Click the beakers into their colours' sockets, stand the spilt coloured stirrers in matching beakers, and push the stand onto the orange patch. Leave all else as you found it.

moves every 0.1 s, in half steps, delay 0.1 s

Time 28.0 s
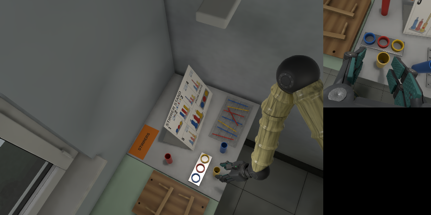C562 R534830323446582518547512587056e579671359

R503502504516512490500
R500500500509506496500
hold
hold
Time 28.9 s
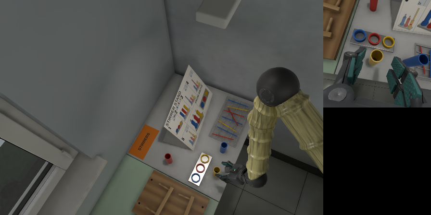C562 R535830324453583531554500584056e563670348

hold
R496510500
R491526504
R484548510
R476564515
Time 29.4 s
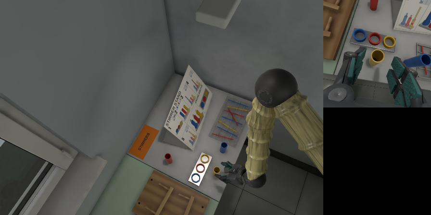C562 R534834324453583531555500584056e560675349

R474570516
R474564516
R479546514
R485526510
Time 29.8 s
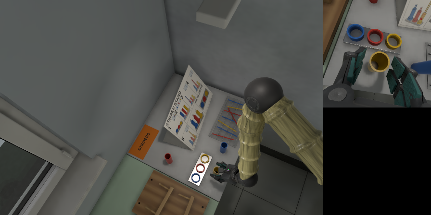C562 R529847327453583531554500584056e556686350

R494512503
hold
hold
hold
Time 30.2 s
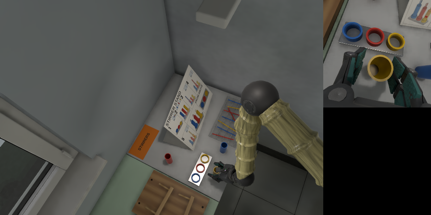C562 R527851329453583531555500584056e555689350

hold
R500498500500500500460
R500498500500500500460
R500500500500500500460
R500500500500500500460
R500500500500500500490
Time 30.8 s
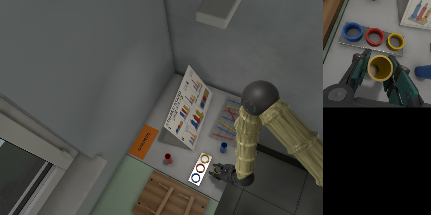C562 R527851329453583531555500584035e555689350

R500500500500500500490
R501498498500500500490
R499492497
R498480499
R500464500
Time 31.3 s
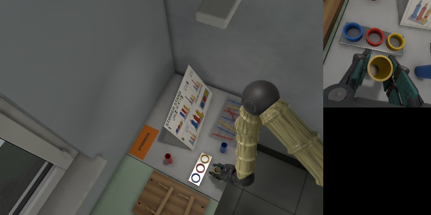C562 R527850329453583531555500584034e555689350

R501454498e517454498
R500458500
R500472500
hold
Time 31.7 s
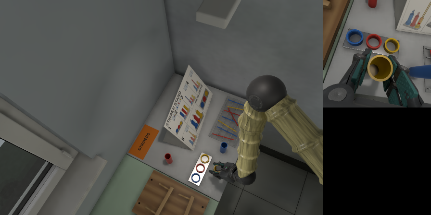C562 R527842329453583531555500584034e558680349

R498496499
hold
hold
R497496505500498500500
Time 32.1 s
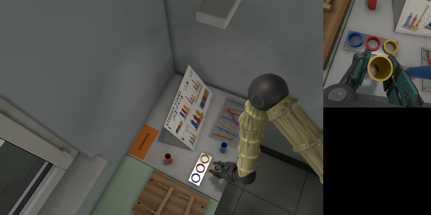C562 R527840329453583531555500584034e558678349

R493492514
R486488531500496500500
R480486546500494500500
R473494560500492500500
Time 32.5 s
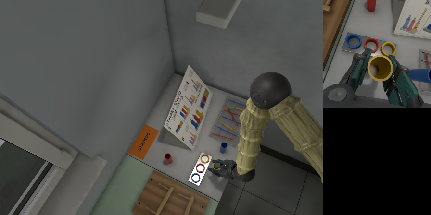C562 R525839334452583529552500585034e562675350

R462504568500494500500
R458512559500494500500
R461514545
R473512526
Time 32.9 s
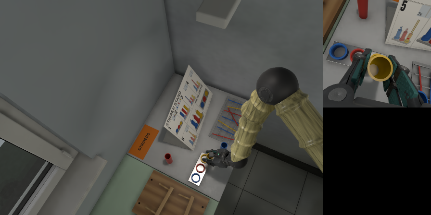C562 R517840347451583527548500588034e564675352

R482506513
R491502504
R497500501
hold
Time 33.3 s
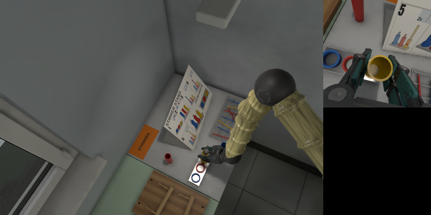C562 R513842350451583527548500588034e563677352

hold
R499504497
R499510497
R499514497
R500514500500498500500
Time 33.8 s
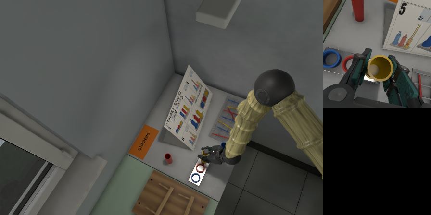C562 R513843349451583527548500588034e563678352

R500508500
hold
hold
R501502498
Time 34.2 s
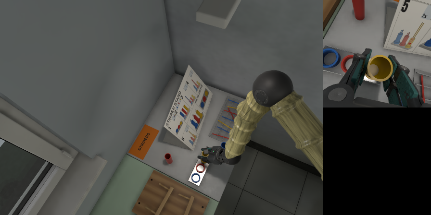C562 R513845349450583527548500588034e562680352

R501508498
R501512498e498512504
R501514498e498514504
R501516498e498514504
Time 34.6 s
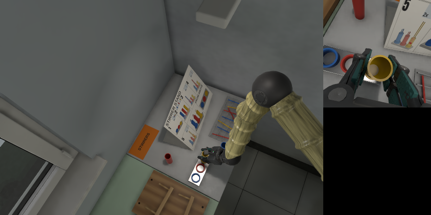C562 R513846349450582527548500588034e562681353

R503514499e498512504
R503516499e496514503
R501520498e495516502
R501520498e496514503
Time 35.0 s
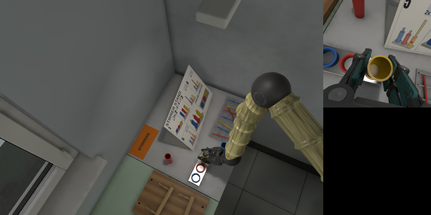C562 R513848349450582527548500588034e561683353

R500500500500500500500
hold
hold
hold
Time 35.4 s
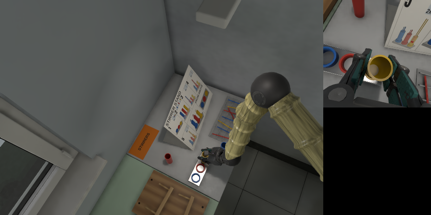C562 R513848349450582527548500588034e562683353

hold
hold
R500498500
R500496500
hold
hold
R501498498
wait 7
R500498500500500500510
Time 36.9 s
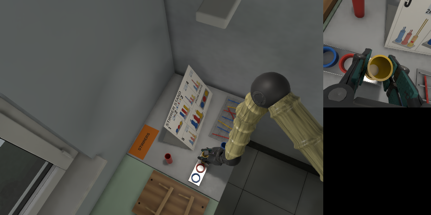C562 R513848349450582527548500588034e562683353

R500498500500500500505
hold
R501500498
R501498498
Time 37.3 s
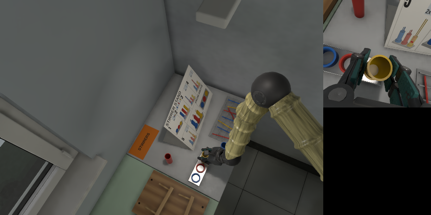C562 R513848350450582527548500588039e562683353

R504490497
R509478496
R519460490
R527446483
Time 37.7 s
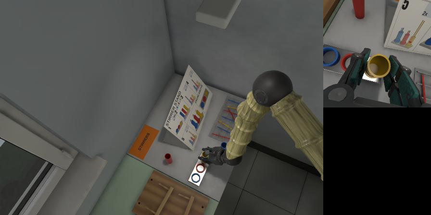C562 R515843349450582527548500588040e564679353

R533434479
R541434483500502500500
R557448498500508500500
R575466517500514500500
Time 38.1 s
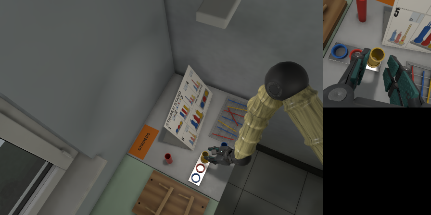C562 R523831345450582528549500587039e569668352

R585486531500518500500
R586500538500518500500
R576508535500516500500e556510531
R560514527501514498500e544516528
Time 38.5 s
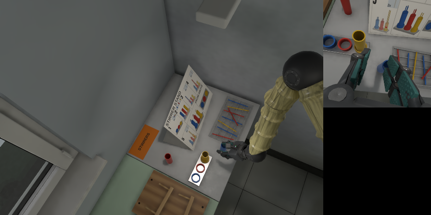C562 R542829353454582534560501580039e585665358

R538514518501510498500e525516517
R522512509501506498500e509512509
R510506503e501508503
Re498504499
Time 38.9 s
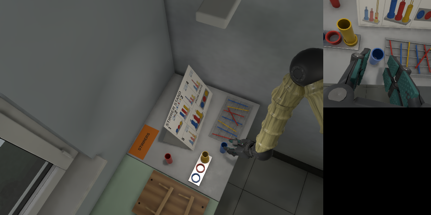C562 R548831356456582537564500577039e589667361

hold
hold
hold
R497502501500500500516
R496510503
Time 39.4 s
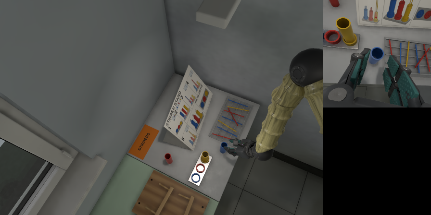C562 R548831356456582537564500577039e588668361

R492522507
R482542513
R474560520
R471568521
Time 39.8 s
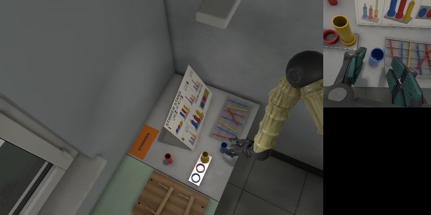C562 R545838358456582537564500577055e584676363

R474562520
R481544515
R486526509
R493510505
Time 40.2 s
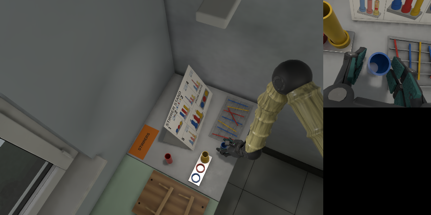C562 R541850362456582537564500577056e580685364

hold
R500498500
hold
hold
hold
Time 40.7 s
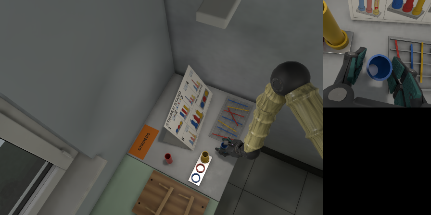C562 R540851363456582537564500577055e580686364

hold
R502498501
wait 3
R498500499500500500460
R498500499500500500460
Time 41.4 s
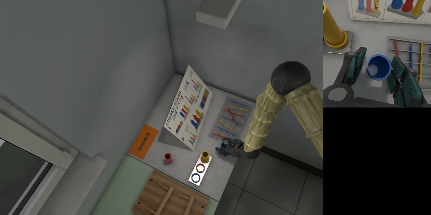C562 R540851363456582537564500577055e580686364

R501498498500500500460
R501498498500500500460
R500500500500500500490
R500500500500500500490
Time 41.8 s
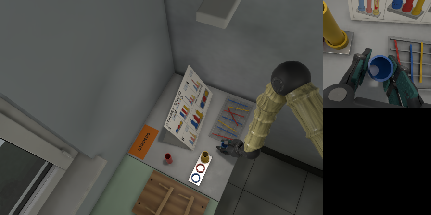C562 R540851363456582537564500577034e580686364

R501494498500500500490
R499484497
R498472499
R500458500
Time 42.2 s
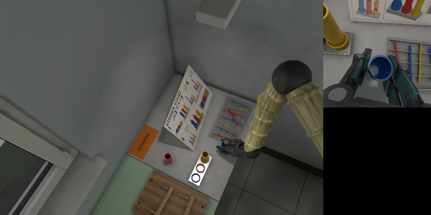C562 R540848363456582537564500577034e581683364

R501454498
R499464497
R499480497
R498492499
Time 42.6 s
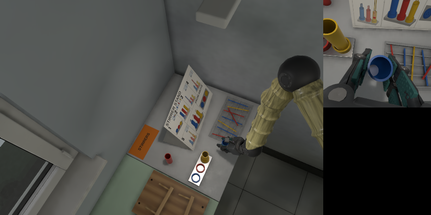C562 R540841363456582537564500577034e583676362

hold
hold
hold
R493490492
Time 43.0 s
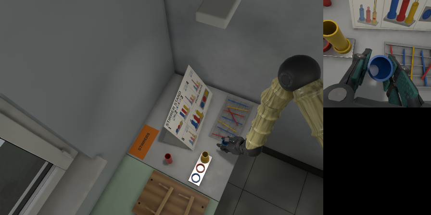C562 R540840363456582536564500577034e583675362

R484482483500496500500
R469474464500494500500
R456472445502492501500
R441474428502490501500e441480462
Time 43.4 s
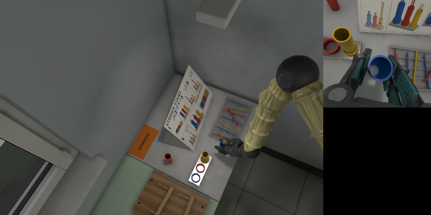C562 R535836357455582535562500579034e580673359

R430482418500490500500e431486455
R426490414498490499500e423494448
R426498414500490500500e421502448
R421506418500490500500
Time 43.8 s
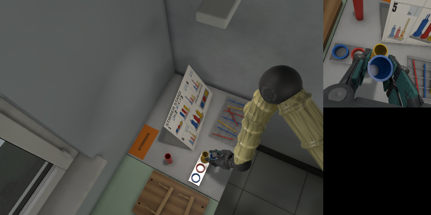C562 R518833338452582532555500584034e560669347

R421518422500488500500
R424526438499490502500
R436532455499492502500
R455528474
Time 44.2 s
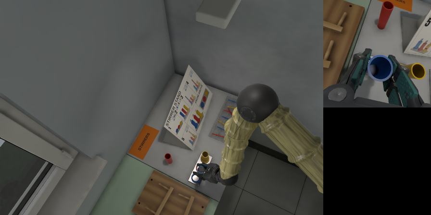C562 R504838326450582529550500587034e548673338

R474520489500496500500
R488510496
hold
R500498500
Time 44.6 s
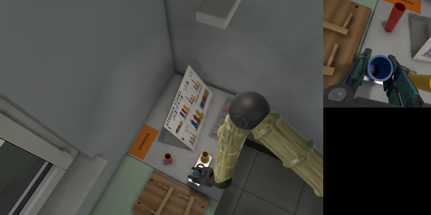C562 R499842323450582527548500588034e542678335

hold
hold
hold
R500506500
R500512500
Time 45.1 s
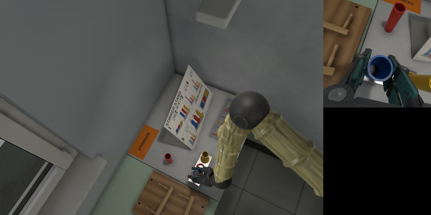C562 R499842323450582527548500588034e542678335

R500514500
R500512500
R501508498
hold
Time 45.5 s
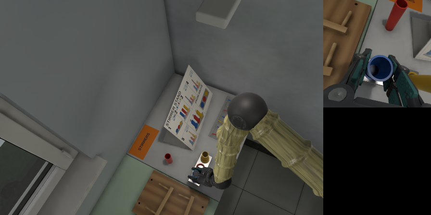C562 R499845323449582527548500588034e541681335

hold
hold
hold
R502502501
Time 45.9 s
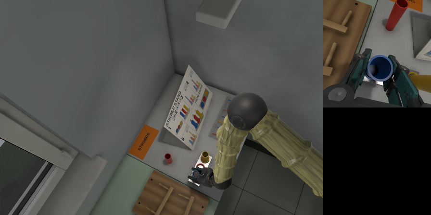C562 R499845323449582527548500588034e541681335

R502506501
R503512499
R503514499
R502516501
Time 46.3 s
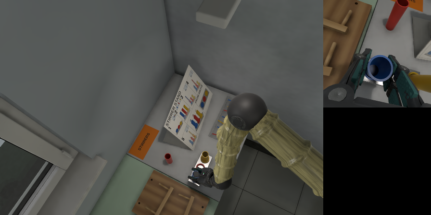C562 R499846323449581528548500588034e541683336

R502514501
R502516501
R502518501
R502520501
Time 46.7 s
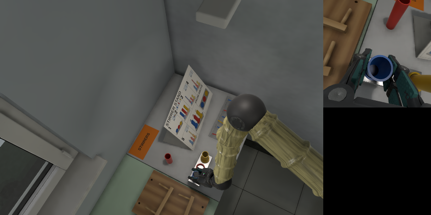C562 R499848323449581528548500588034e541684336

hold
R500500500500500500500
hold
hold
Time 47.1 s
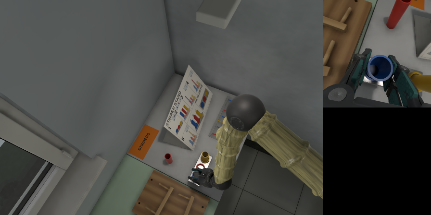C562 R499848323449582527548500588034e541685336

hold
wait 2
R500498500
R500496500
hold
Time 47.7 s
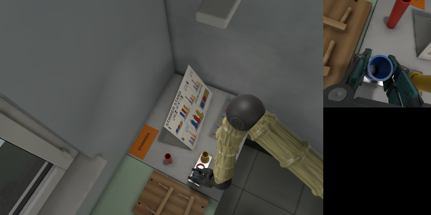C562 R499848323449582527548500588034e541684336

hold
R501498498
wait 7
R500500500500500500510
R500500500500500500506
hold
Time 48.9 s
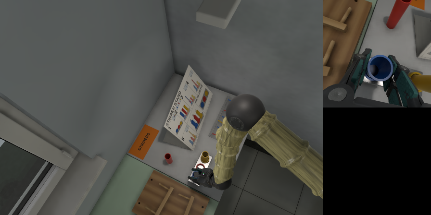C562 R499848323449581527548500588044e541685336

hold
R501496498
R505488496
R511474492
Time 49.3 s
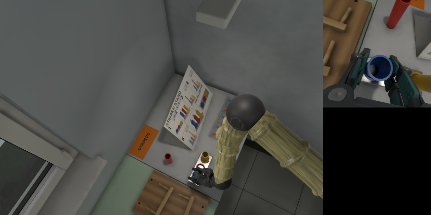C562 R499847323449581527548500588040e541684336

R522456489
R531442484
R535432480
R525430486
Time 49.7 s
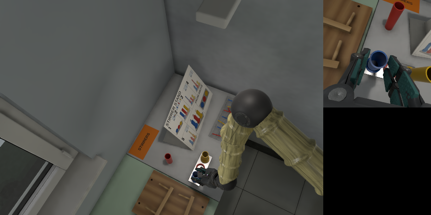C562 R505835320449581527547500588040e545672335

R483448516502502501500
R437470546
R414486561501500503500
R412494565501500503500e498502499
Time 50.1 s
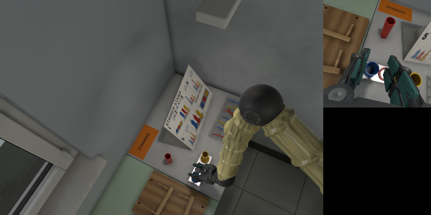C562 R496828327448581528548500588040e547664332

R415500564503502504500e490512497
R417506560e482520495
R428514551502502501500e481528497
R442518542502502501500e482530500
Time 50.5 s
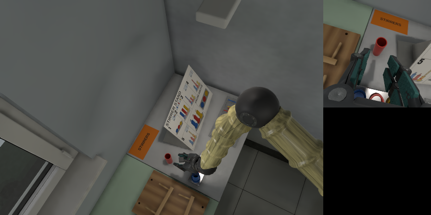C562 R478829340447580530549500587040e544668331

R462516530e487526500
R477510517501500503500e492518503
Re496510503
R498500499502500501500
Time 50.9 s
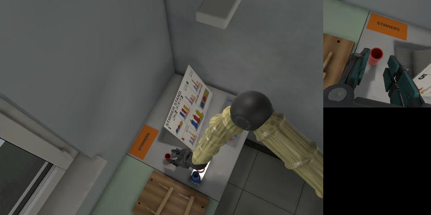C562 R472832345446579530549500587040e542672331

hold
hold
hold
R500502500500500500516
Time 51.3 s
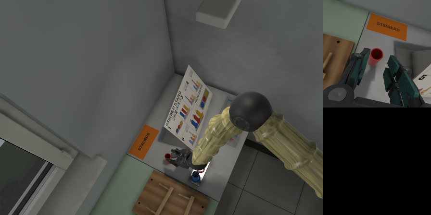C562 R473832344446579531550500587040e541672331

R495510502
R489522503
R480542508
R472560515
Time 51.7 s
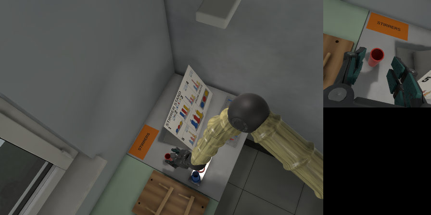C562 R471835345447579531549500587056e540675331

R469566516
R469560516
R476542512
R484526510
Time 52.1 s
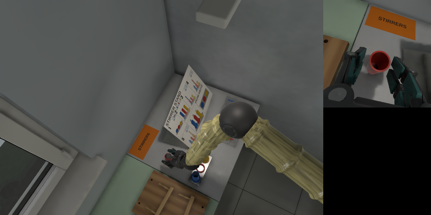C562 R464849348447579531550500587056e535688332

R491510504
hold
hold
hold
R500498500500500500460
